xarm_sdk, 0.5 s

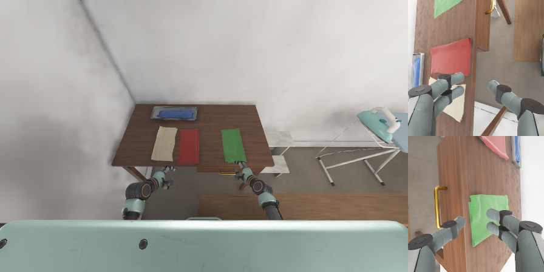R 448 -190 889, 72 27 -64, 66 0 75, 32, tips 0 -25 145, 12 24 146, -12 24 147. L 375 196 951, 55 -31 -78, -82 0 -58, 36, tips 0 27 145, 12 -26 147, -12 -26 147. Base. Head 0 55. Camera 120 26 1690, 58 -1 -82, 0 -100 2
right.set_servo_cartesian([448.4, -190.4, 889.4, 130.3, -10.2, 102.0])
right.set_gripper_position(215)
right.move_thumb(0.0, -25.1, 145.4)
right.move_index(11.5, 23.9, 146.3)
right.move_middle(-11.5, 23.8, 146.6)
left.set_servo_cartesian([375.3, 196.2, 951.0, -143.4, -14.7, -100.5])
left.set_gripper_position(244)
left.move_thumb(0.0, 27.3, 145.4)
left.move_index(11.5, -26.2, 146.7)
left.move_middle(-11.5, -25.8, 146.7)
base.move(0.0, 0.0, 0.0)
head.move(0.1, 54.9)

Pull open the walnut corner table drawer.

right.set_servo_cartesian([449.4, -190.4, 889.0, 130.4, -10.2, 102.0])
right.set_gripper_position(216)
right.move_thumb(0.0, -25.1, 145.6)
right.move_index(11.5, 24.2, 146.3)
right.move_middle(-11.5, 24.5, 146.2)
left.set_servo_cartesian([376.3, 196.0, 950.7, -143.5, -14.7, -100.5])
left.set_gripper_position(245)
left.move_thumb(0.0, 27.2, 145.9)
left.move_index(11.5, -26.3, 146.7)
left.move_middle(-11.5, -25.9, 146.7)
base.move(-39.7, 0.0, 0.0)
